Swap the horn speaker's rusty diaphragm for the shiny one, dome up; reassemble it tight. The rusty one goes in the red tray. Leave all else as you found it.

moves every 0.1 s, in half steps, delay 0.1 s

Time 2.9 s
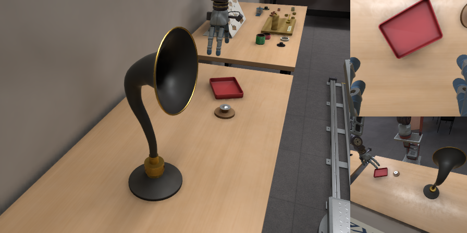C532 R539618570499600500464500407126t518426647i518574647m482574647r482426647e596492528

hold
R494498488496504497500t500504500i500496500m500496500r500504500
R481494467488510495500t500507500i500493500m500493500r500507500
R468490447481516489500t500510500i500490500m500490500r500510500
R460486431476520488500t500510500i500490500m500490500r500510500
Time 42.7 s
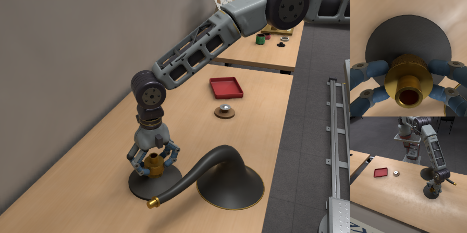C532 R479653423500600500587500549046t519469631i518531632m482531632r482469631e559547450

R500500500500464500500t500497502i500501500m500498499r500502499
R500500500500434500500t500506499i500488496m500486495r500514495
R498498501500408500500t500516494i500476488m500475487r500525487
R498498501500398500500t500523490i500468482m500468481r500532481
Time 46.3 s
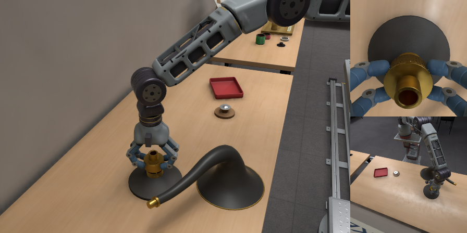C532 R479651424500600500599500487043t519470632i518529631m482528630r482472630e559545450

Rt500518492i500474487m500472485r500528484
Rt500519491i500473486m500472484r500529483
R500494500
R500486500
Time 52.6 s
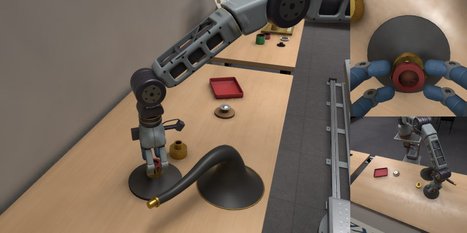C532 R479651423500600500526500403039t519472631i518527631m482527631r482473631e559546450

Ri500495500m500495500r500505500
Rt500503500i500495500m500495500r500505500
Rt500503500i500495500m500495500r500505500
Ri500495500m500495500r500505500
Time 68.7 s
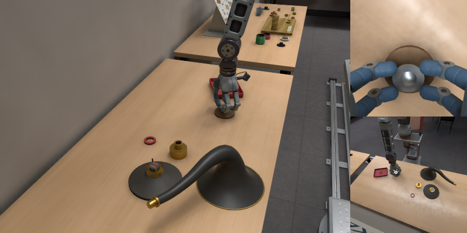C532 R542661516500600500531500405025t518479630i518520630m482521630r482479630e571510508

Rt500503500i500501500m500498500r500499500
Rt500501501i500501500m500501500r500499500
Rt500500499i500497499m500497499r500503499
R500502500500498500500t500502499i500494498m500494498r500506498
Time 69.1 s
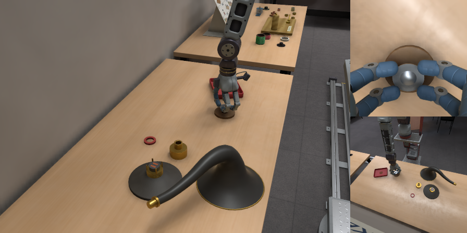C532 R542661516500600500531500405023t518481631i518519630m482518630r482480631e571509508

hold
Rt500503498i500494498r500506498
R500500500t500503499m500495498
R500490500
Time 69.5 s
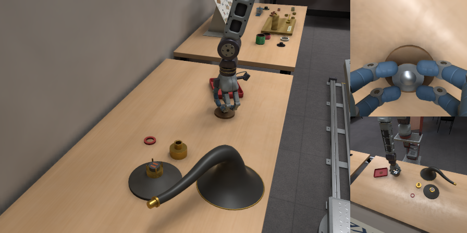C532 R542661516500600500532500405022t518480630i518518630m482517630r482482630e571509508

R499478498i500494498r500506498
R489472483
R475474464499502498500
R457480439
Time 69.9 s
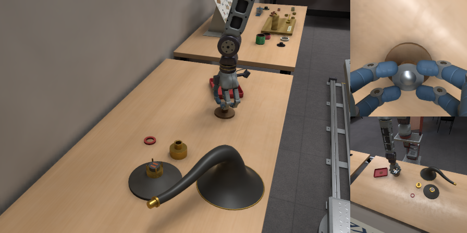C532 R541658515500600500531500405021t518480631i518517630m482517630r482482630e573506506

R446488422500502500500
R442492413
R439492412
R439490412500502500500
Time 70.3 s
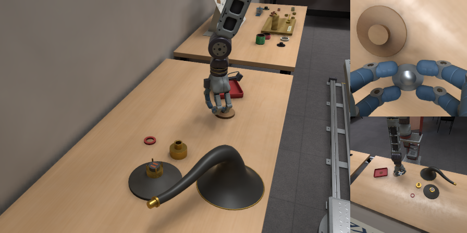C532 R530654499500600500530500405021t518480631i518517630m482517630r482482630e570506494

R439490412
R442490413
R442492413498502501500
R440490414
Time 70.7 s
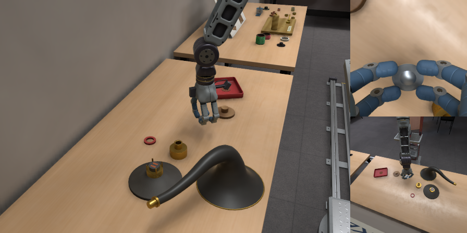C532 R518652480500600501529500404021t518480631i518517630m482517630r482482630e567510481

R439492412500502500500
R440492414
R440492414
R440490414499502503500
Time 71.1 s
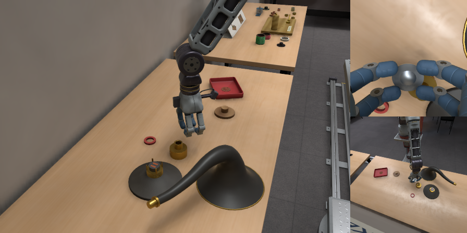C532 R505650461501600500528500404021t518480631i518517630m482517630r482482630e565516470

R441490411
R440490414500502500500
R440492414500502500500
R440492414
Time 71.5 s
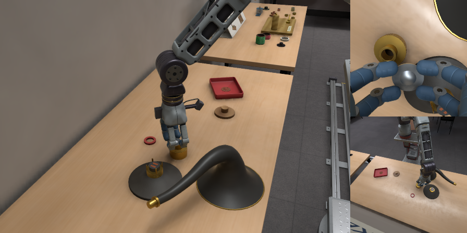C532 R492648442500600500527500404021t518480631i518517630m482517630r482482630e562526459

R444494417
R459508438498502501500
R475520464
R487516484
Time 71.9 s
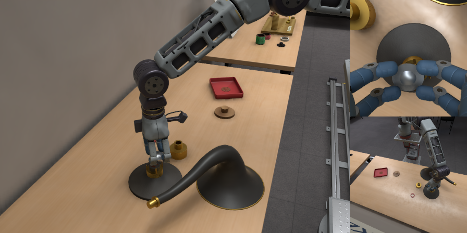C532 R481647426501600500526500403021t518480631i518517630m482517630r482482630e560541451

hold
hold
hold
R500504500
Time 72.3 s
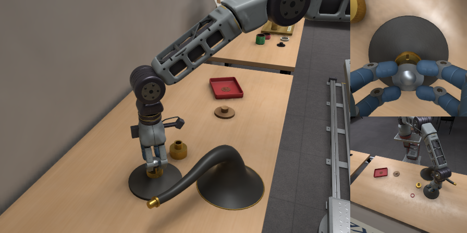C532 R479649423500600500526500403021t518480631i518517630m482517630r482482630e559545450

R500508500
R500512500
R500512500
R500512500
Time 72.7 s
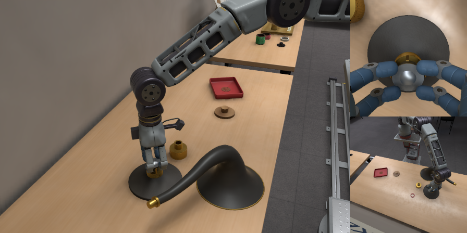C532 R479651423500600500526500403021t518480631i518517630m482517630r482482630e559546450

R500508500
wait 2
Ri500495498m500496498r500505498
Rt500499499i500501499m500501499r500500499
Rt500494500i500507500m500508500r500494500
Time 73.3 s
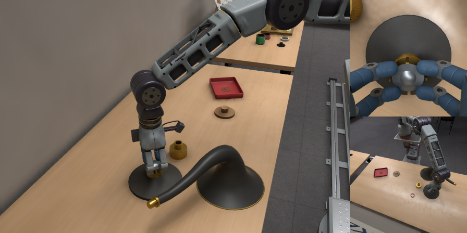C532 R479653423500600500526500403021t518480631i518517630m482517630r482482630e559547450

Rt500493500i500509500m500510500r500491500
Rt500493501i500510501m500510501r500491501
Rt500497500i500505500
Ri500502500m500502500r500498500
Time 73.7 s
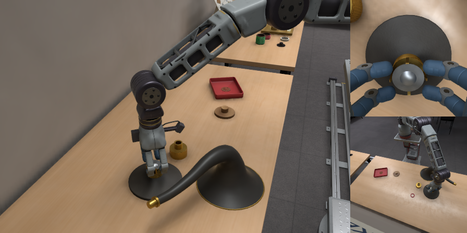C532 R479653423500600500526500403037t518473631i518526630m482526630r482474630e559547450

hold
R498498501
R498484501t500499500i500501500m500501500r500499500
R499472503
R498468519
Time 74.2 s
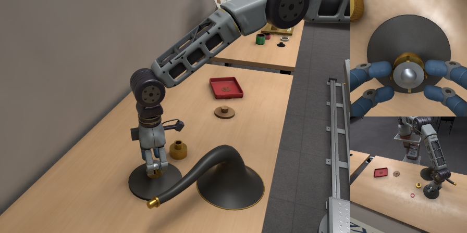C532 R479650424500600500526500403039t518472630i518527630m482527630r482472630e559547450

R493478539
R489486566
R488498582
R488508594
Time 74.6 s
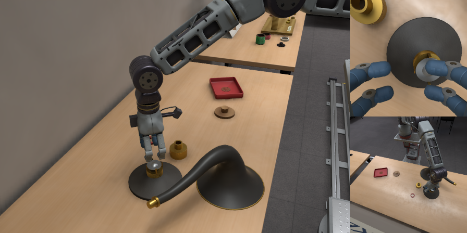C532 R477646434500600500526500403040t518472630i518528630m482528630r482472630e559541455

R485514593
R484524591
R487532588
R488538585
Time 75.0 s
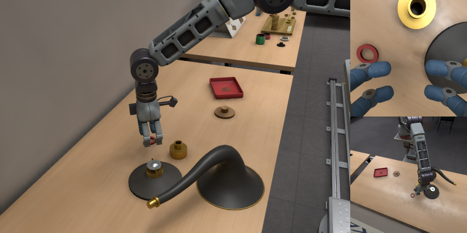C532 R474650454500600500526500403040t518472630i518528630m482528630r482472630e556542466

R488540581
R489534566
R493526548
R497512524
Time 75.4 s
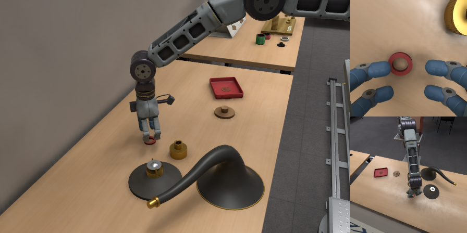C532 R471658470500600500526500403040t518472630i518528630m482528630r482472630e554549475

R500506509
hold
hold
R500520500
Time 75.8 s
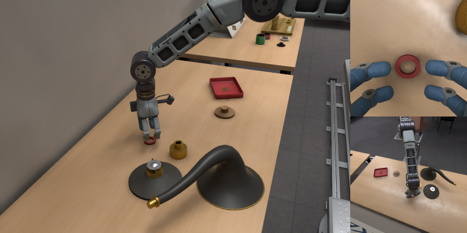C532 R471659472500600500526500403040t518472630i518528630m482528630r482472630e554550477

R499540503
R499546503
R500534500
R499518498
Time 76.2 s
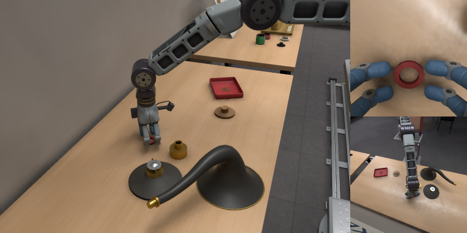C532 R471666472500600500526500403040t518472630i518528630m482528630r482472630e553556477

R500506500
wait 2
Rt500502500i500499500m500499500r500502500
Rt500506500i500495500m500495500r500505500
hold
Ri500495500m500495500r500505500
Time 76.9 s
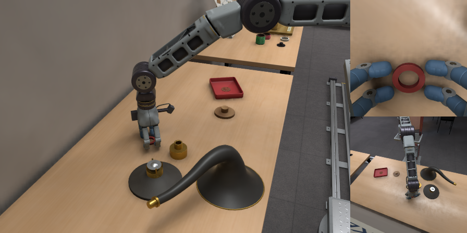C532 R471668472500600500526500403037t518474630i518527630m482527630r482473630e553558477

Ri500495500m500495500r500505500
Rt500501500i500495500m500495500r500505500
Rt500502500i500495500r500505500
Rt500503500i500500501m500495500r500502500
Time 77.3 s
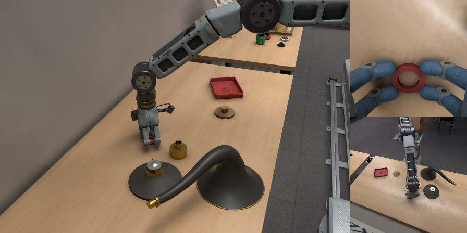C532 R471668472500600500526500403027t518478630i518521630m482521630r482479630e553558477

Rt500500499i500498499m500499499r500502499
Rt500502499i500495498m500495498r500505498
R500500500t500502498i500494497r500506497
R500490500
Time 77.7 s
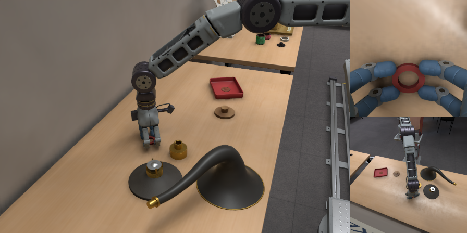C532 R471668472500600500526500403026t518478630i518520631m482520630r482480631e553558477

R501476497
R502464483
R505456466
R508452442
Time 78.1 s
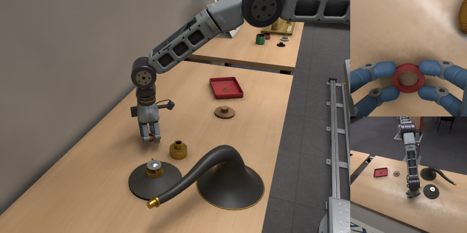C532 R472662470500600500526500403026t518478630i518520630m482520630r482480631e553554476

R512450422
R514452409
R513454408
R514464405
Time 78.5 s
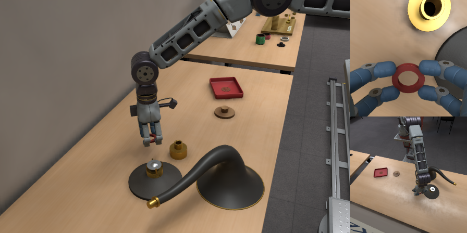C532 R474652453500600500526500403026t518478630i518520630m482520630r482480631e555544467

R515476402
R516484400
R514492405
R511508429
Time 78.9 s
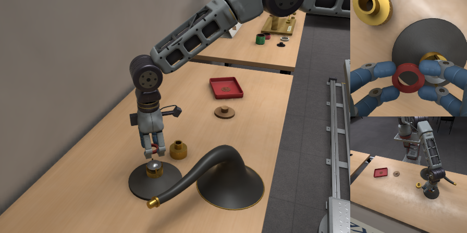C532 R478647432500600500526500403026t518478630i518520630m482520630r482480631e558541456

R508522458
R502516481
hold
R500500500
